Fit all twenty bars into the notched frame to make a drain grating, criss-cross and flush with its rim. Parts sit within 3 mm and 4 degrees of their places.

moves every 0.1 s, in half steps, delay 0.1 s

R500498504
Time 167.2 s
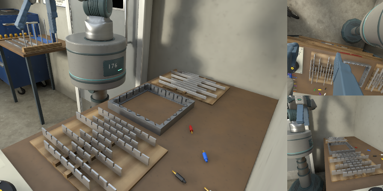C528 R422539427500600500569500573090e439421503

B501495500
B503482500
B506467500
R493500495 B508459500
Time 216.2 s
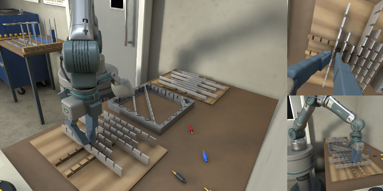C528 R468603358500600500562500579011e450494440

R498504502
R498510502
R498518504
R500522504
R500526502
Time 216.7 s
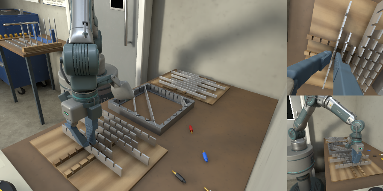C528 R468605358500600500562500579011e450494440

R500524502
R498516500
R496506498
hold
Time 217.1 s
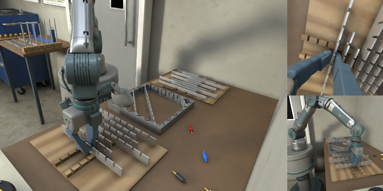C528 R468611358500600500562500579011e450497437

hold
R500498502
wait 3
R500496504500500500489
hold
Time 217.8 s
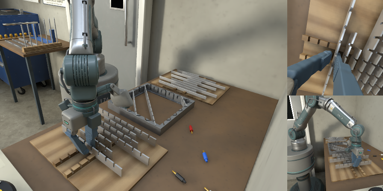C528 R467611358500600500562500579011e450497437

hold
hold
hold
hold
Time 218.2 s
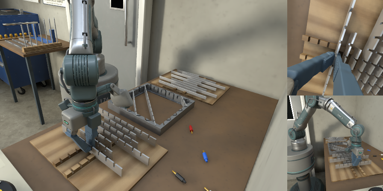C528 R467611358500600500562500578003e450497437

R500488504
R500468504
R503448506500502500500
R505438511
R513442527500508500500
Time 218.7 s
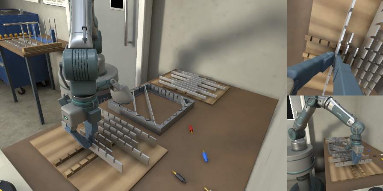C528 R468606358500600500562500578003e450495439

R527454553500516500500
R542466578500524500500
R549474591500528500500
R550480595500528500500
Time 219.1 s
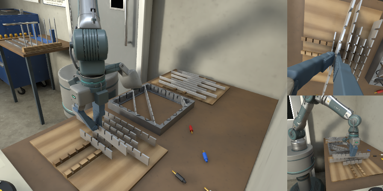C528 R475596371500600500573500569003e452484452

R550486597502528500500
R552492596502530498500
R552494596502530498500
R552496596502528498500
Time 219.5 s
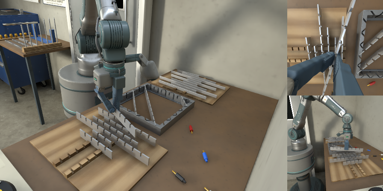C528 R484595388500600500585500553003e454478462

R552500596502528500500
R552504596500530500500
R552506596500530498500
R550512595500528498500
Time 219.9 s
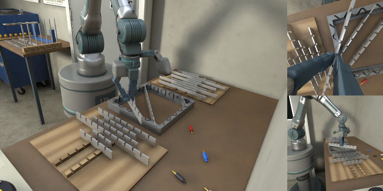C528 R496595408500600500594500533003e456474473

R547520589502526498500
R539526574502522498500
R524532549502514500500
R511526525502508500500
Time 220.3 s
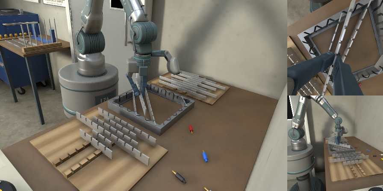C528 R507601428501600499599499513003e461472480

R505512507
hold
hold
hold
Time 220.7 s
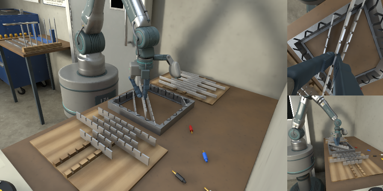C528 R508604430501600500599499510003e462473480

hold
R498496500
hold
R498498500
R498498500
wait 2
R498496500498500498500
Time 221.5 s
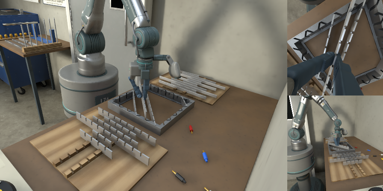C528 R508604429501600500599499510003e462473480

R498496498494500499500
R498498498494498499500
R500502500
R500504500
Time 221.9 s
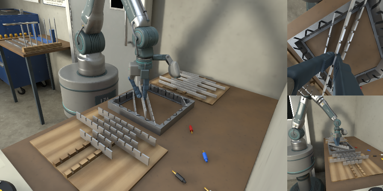C528 R507604429502600497599498511003e461472480

R500502502
R498502504
R497500506
R497500506
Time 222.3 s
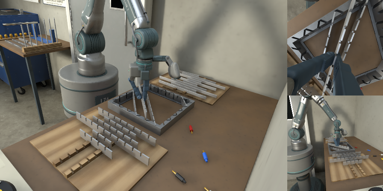C528 R508606429502600497599498511003e462473480

R498502504502500500500
R498504502504500502500
R498506500
R498506500
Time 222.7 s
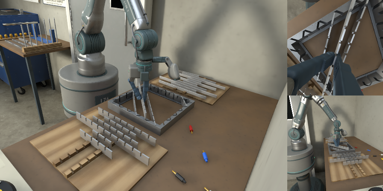C528 R507607430502600499599499511003e463474478

R498506502
R498506502
R498506502
R498506500
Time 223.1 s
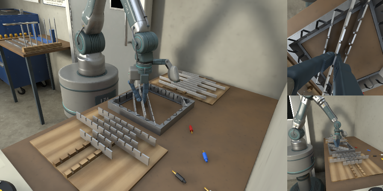C528 R507609430502600499599498511003e464474478

R498506502
R498506502
R498506502
R498504500
